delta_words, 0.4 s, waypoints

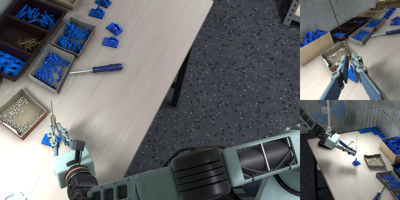R -141 1199 691, -39 34 86, 91 0 41, 11. Camera 1295, 8 83 56, 100 -10 0

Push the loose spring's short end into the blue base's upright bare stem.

R left 6 down 7 away 1 close 10
